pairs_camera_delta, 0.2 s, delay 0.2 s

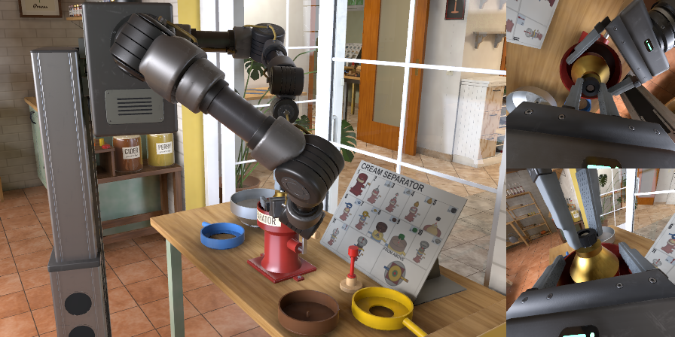R 82 86 1389, -19 -14 97, 98 -5 18, 100. L 83 44 1378, 0 96 28, -68 21 -71, 29. Base. Camera 678, 0 -96 -28

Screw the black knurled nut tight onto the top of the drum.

R: position x=+1 y=+0 z=+0 grip=-44 | L: position x=+0 y=+2 z=+0 rotation rx=-0.2 ry=+0.0 rz=+0.3 grip=-27 | base forward=+0 left=+0 turn_left=+0.0
